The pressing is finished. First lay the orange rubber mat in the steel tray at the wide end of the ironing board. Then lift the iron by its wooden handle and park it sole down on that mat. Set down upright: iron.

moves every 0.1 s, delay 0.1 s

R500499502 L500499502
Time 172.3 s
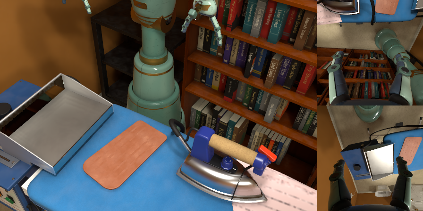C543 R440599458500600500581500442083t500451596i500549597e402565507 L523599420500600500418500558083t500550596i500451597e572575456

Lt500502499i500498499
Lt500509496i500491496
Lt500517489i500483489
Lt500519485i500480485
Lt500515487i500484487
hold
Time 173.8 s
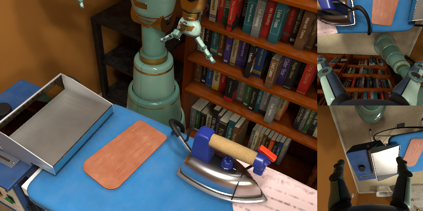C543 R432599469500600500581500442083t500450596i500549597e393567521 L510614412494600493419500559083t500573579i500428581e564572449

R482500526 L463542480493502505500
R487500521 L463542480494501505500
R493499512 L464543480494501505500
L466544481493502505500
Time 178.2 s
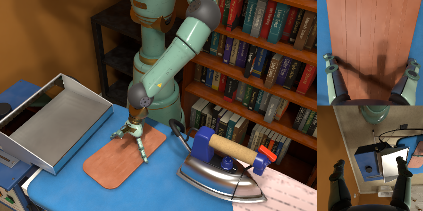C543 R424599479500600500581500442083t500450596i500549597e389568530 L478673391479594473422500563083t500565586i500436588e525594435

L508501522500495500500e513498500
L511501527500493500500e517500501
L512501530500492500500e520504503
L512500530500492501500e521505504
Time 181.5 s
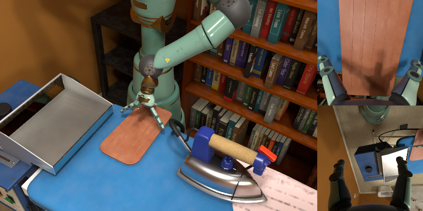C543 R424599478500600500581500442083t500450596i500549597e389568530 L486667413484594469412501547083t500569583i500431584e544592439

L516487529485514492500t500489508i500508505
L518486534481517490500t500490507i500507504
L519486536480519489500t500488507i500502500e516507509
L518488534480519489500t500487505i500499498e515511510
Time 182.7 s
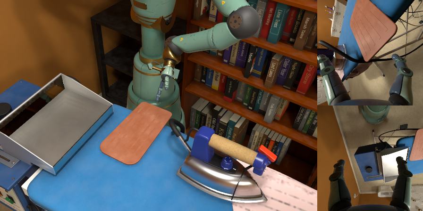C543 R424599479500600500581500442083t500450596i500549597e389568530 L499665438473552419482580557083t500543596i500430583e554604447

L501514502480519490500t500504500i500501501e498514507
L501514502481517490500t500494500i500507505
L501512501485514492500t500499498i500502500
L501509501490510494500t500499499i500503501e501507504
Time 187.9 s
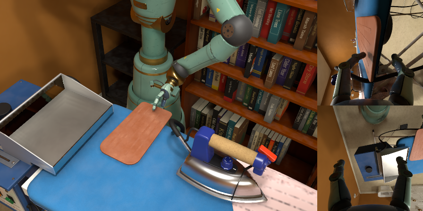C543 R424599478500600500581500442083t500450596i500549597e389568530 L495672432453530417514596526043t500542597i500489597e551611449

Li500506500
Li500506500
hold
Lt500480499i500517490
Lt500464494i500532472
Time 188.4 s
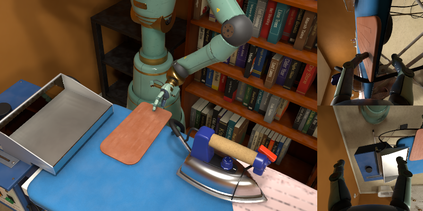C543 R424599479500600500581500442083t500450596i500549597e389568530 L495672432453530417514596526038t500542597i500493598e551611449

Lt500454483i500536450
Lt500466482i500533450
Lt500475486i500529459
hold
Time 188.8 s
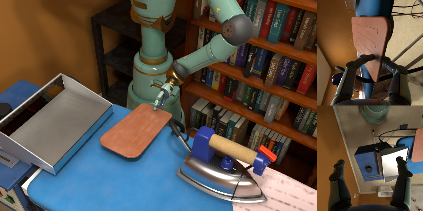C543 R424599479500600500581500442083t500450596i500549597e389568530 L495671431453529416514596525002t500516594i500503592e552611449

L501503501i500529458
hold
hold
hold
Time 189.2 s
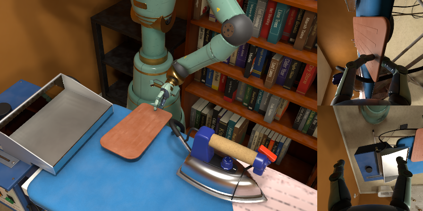C543 R424599479500600500581500442083t500450596i500549597e389568530 L495671432453528416514596525002t500516594i500503592e552611449

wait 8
L501499501500500500500
hold
hold
L500502501
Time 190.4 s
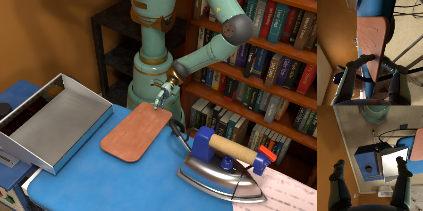C543 R424599479500600500581500442083t500450596i500549597e389568530 L495671432453527416513596524001t500515594i500504592e552611449

L501499501500500500500
L501499501
hold
hold
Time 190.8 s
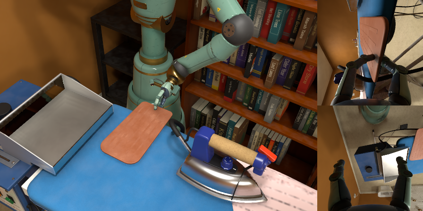C543 R424599479500600500581500442083t500450596i500549597e389568530 L495670431453527416513596524001t500515594i500504592e552611449

hold
Lt500486494i500521480
Lt500499500i500503499
Lt500502500i500498500
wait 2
Lt500499500
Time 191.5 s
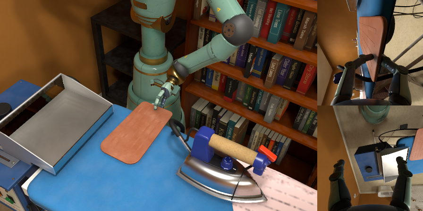C543 R424599478500600500581500442083t500450596i500549597e389568530 L495671432453528416513596524005t500517594i500501592e552611449

Lt500497500
Lt500494500i500502500
hold
Lt500494499
hold
Lt500494498i500503498
Lt500493498
L499499500501500499500t500493497i500504498
Lt500492497i500504498
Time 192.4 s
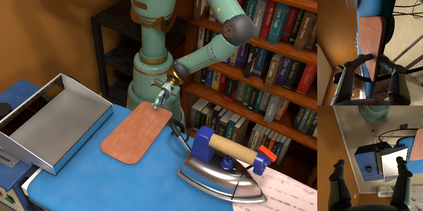C543 R424599478500600500581500442083t500450596i500549597e389568530 L495671432453528416513596525002t500513595i500500593e552611449

L500499501501500499500
Lt500492497
Lt500492496i500506497
Lt500493496i500504497
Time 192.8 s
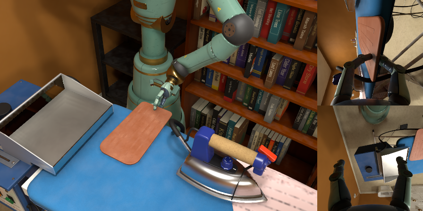C543 R424599478500600500581500442083t500450596i500549597e389568530 L495671431454530417515595526002t500512595i500499593e552611449

Lt500499498i500489501
Lt500501500i500484502
Lt500503501i500481503
Lt500504502i500488503
Lt500504501
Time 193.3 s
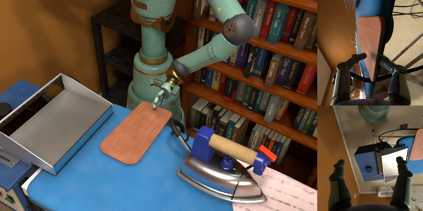C543 R424599478500600500581500442083t500450596i500549597e389568530 L495671431454530417515595526020t500515595i500484595e552611449

hold
Lt500503501
L500500501
L500503501
L500506501
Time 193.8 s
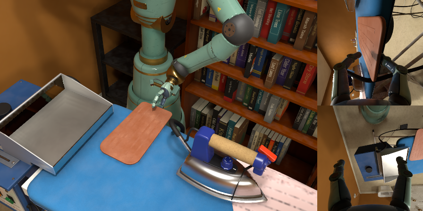C543 R424599478500600500581500442083t500450596i500549597e389568530 L495671431454530417515595526028t500519596i500480597e552611449

L500505501
L501503500
L501502500
L500502501
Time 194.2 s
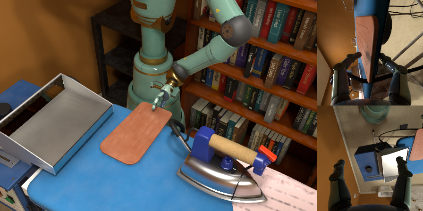C543 R424599478500600500581500442083t500450596i500549597e389568530 L495673431454530417515595526028t500520596i500480597e551612449

hold
hold
hold
L501496501t500495500i500505500
L501494501500501501500
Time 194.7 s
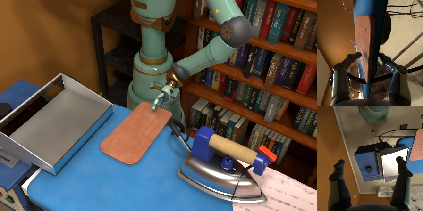C543 R424599479500600500581500442083t500450596i500549597e389568530 L495674431454530417515595526028t500520596i500480597e551612449

L500495501t500495500i500505500
Lt500495500i500505500
Lt500495500i500505500
L501499501t500495500i500505500
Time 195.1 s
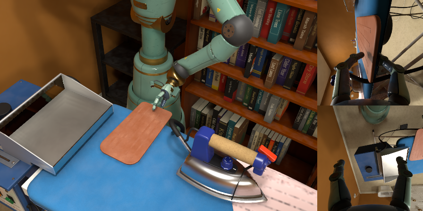C543 R424599479500600500581500442083t500450596i500549597e389568530 L495672431453529417514596526015t500513597i500487597e552611449

Lt500495500i500505500
Lt500495500i500505500
Lt500495500i500505500
Lt500500499i500506500
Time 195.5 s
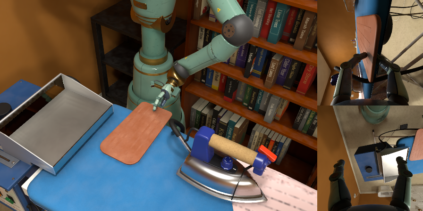C543 R424599478500600500581500442083t500450596i500549597e389568530 L495672431453529417514596526006t500508597i500491597e552611449

Lt500491495i500512494
Lt500477484i500530475
Lt500468471i500537453
Lt500467466i500536448
hold
Li500536449
hold
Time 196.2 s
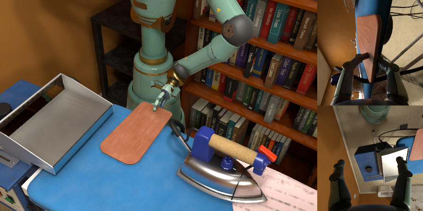C543 R424599478500600500581500442083t500450596i500549597e389568530 L495672431453529417514596525000t500506596i500495596e552611449

L501500502
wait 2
L496487500497500501500
L492474499494500503500
L488464496491499505500
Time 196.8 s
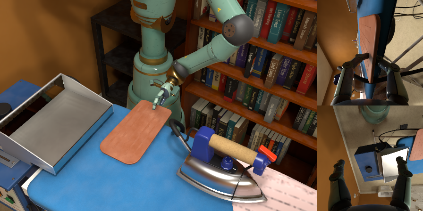C543 R424599479500600500581500442083t500450596i500549597e389568530 L494667431452524416512597521000t500505595i500495596e553610449

L486459495490499506500t500469469e500489494
L485456495489500506500t500470471e499489494
L485457496489500506500t500472474i500537448e499491495
L484458496489500507500t500473476i500537446e497492495
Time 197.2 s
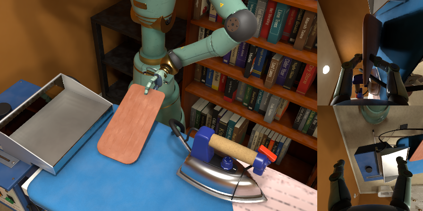C543 R424599478500600500581500442083t500450596i500549597e389568530 L488649428451507413503600506000t500501592i500493596e553606447

L481459496489500507500t500475478i500537444
L473465496491500506500t500476480i500538442
L466473497493499504500
L459484499496499502500t500477481i500538440
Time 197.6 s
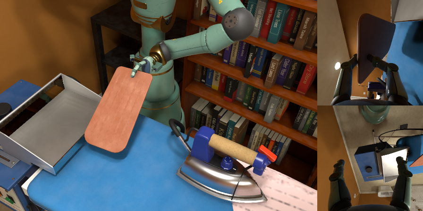C543 R424599478500600500581500442083t500450596i500549597e389568530 L478636426452493413496600494000t500499591i500491597e550605445

L456493500e460511492
L455498501e457511494
L455499501499499500500t500478482i500538439e457511498
L455500501e457511501
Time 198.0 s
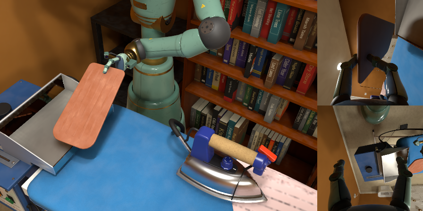C543 R424599478500600500581500442083t500450596i500549597e389568530 L457633425453490412495600491000t500499592i500490597e530610441

L456500501e458508503
L463499502
L473499502t500479483i500537438
L486500501500499501500
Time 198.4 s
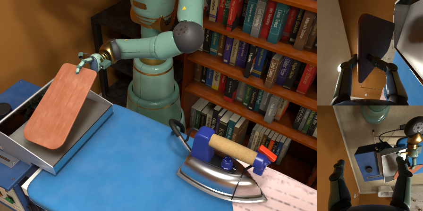C543 R424599479500600500581500442083t500450596i500549597e389568530 L441633424453490412495600491000t500499592i500490597e516613442

hold
L501499501499500500500
hold
L501500500t500479484i500536437
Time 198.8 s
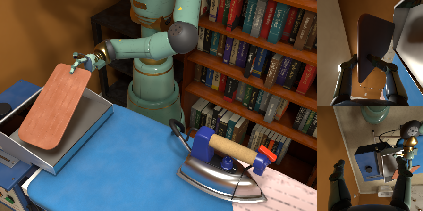C543 R424599479500600500581500442083t500450596i500549597e389568530 L439633424454490412495599491000t500499592i500490597e514614443

L501508499502503499500
L501517498505505497500
L501520498507505496500
L501519499509505495500
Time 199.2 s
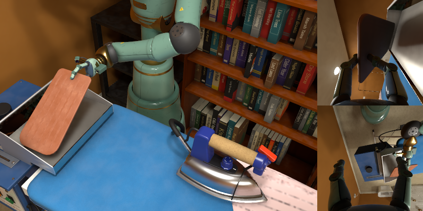C543 R424599479500600500581500442083t500450596i500549597e389568530 L439639423450496414498600497000t500499592i500490597e516614443

L501514500511503493500t500480485i500535436e503495497
L502511502513501491500e501492496
L502509503514501490500
L502508503514500490500t500478482
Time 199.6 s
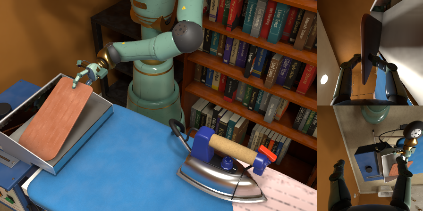C543 R424599479500600500581500442083t500450596i500549597e389568530 L440646424447520417511598517000t500501594i500492596e518612442

L502507503514500491500t500476480i500534438
L502507503514500491500
L502508503514500490500t500474478i500534441
L502508503514500490500t500473476i500534442
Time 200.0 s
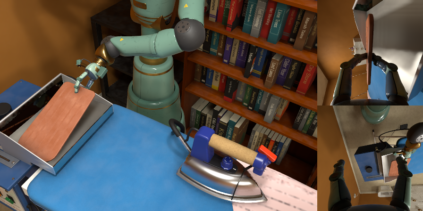C543 R424599479500600500581500442083t500450596i500549597e389568530 L440649425451541423522591535000t500503595i500493595e518611441

L502507503514500490500e496491496
L501507503514500491500t500472474i500535444e494491496
L501506503512500492500
L501504502510501493500t500471473i500535446
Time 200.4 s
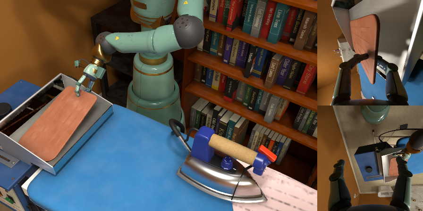C543 R424599479500600500581500442083t500450596i500549597e389568530 L441653426458562434533579552001t500505596i500493593e517608440

hold
L502501501503500498500i500537450
hold
hold
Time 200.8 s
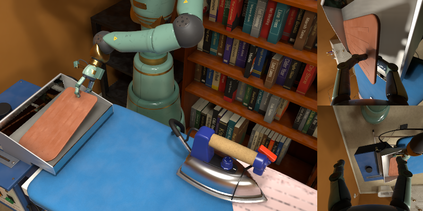C543 R424599479500600500581500442083t500450596i500549597e389568530 L441655426460568438536573557002t500504596i500491592e517606439

L500498501505498497500t500476482i500536465
L500497500509496494500t500491495i500522488
L499496498511495493500t500501500i500500501
L500496498512495492500t500502499i500497501
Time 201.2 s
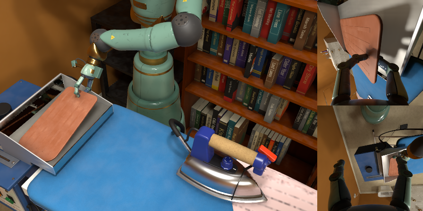C543 R424599479500600500581500442083t500450596i500549597e389568530 L441654425467575443537566566005t500509597i500493591e515605439

L500498499513496492500t500501499i500494502
L500501499514498492500t500513498i500483504
L500503501514499492500t500515498i500480504
L501505502514500492500t500514498i500481504e490495500
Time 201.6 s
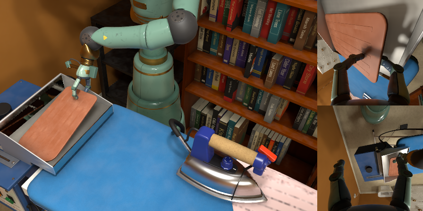C543 R424599479500600500581500442083t500450596i500549597e389568530 L440655425478588459541547578031t500521596i500479595e512603438

L501506502513500493500t500509499i500496502
L502506502512500493500t500504499i500505501
L502504503512500493500t500500499
L503502503512500493500t500497501
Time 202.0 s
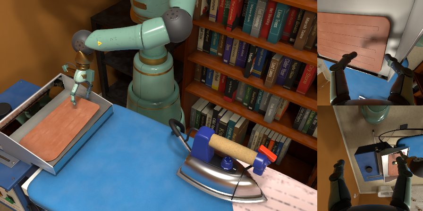C543 R424599479500600500581500442083t500450596i500549597e389568530 L441658426487596476545527585042t500528595i500476597e508602439

L504496505510500495500t500497501
L504488506507500496500t500497501
L503479504504500497500t500496501
L502472503
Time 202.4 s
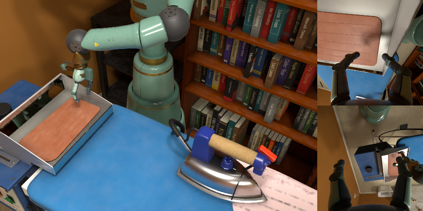C543 R424599479500600500581500442083t500450596i500549597e389568530 L442655428493599487546514588037t500525596i500477597e507601439

L501470502
L501472501
L501483500
hold
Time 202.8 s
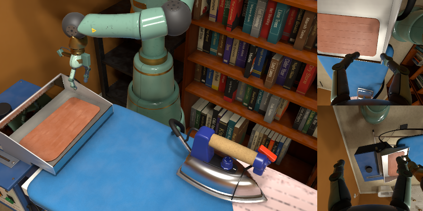C543 R424599479500600500581500442083t500450596i500549597e389568530 L442643428494599488546514588034t500523597i500478597e508596437

L501499501
L501499501
hold
hold
hold
L501499500
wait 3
L512494494t500512500i500489500e509492496
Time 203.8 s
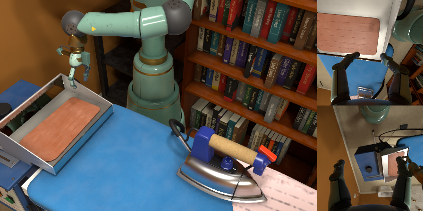C543 R424599479500600500581500442083t500450596i500549597e389568530 L442643428494599488546514588034t500523597i500478597e508596437

L524487487499500499500t500513500i500487500e521490494
L536482480498500499500e529489493
L543479476498501499500
L546480474498501498500
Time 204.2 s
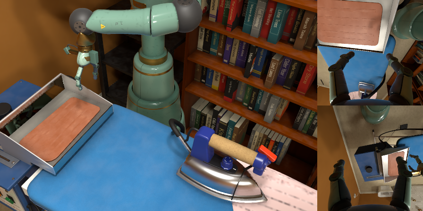C543 R424599479500600500581500442083t500450596i500549597e389568530 L451638423495599486546514587056t500534597i500467597e516592435

L547482473498501498500
L547485473498501499500
L548488472498501499500
L548492472498501498500
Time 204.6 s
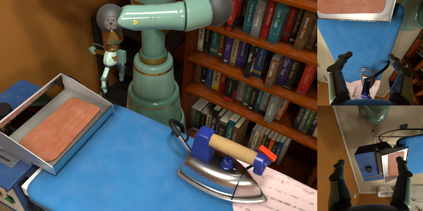C543 R424599479500600500581500442083t500450596i500549597e389568530 L474630410497599483548516586060t500535597i500465597e538587436

L548495472498500498500
L549498472498500499500
L549499471498501499500e524495509
L549499472498501499500e521495509
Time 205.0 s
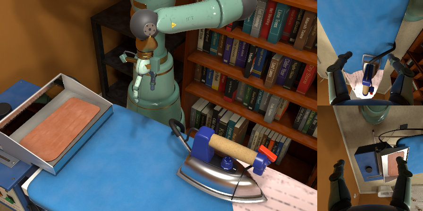C543 R424599478500600500581500442083t500450596i500549597e389568530 L493629399498598481549517586060t500535597i500465597e548586439

L548499472498500499500e518496509
L548500472498500498500e512498506
L548499472498501498500e508497504
L548499473498501499500e505498502
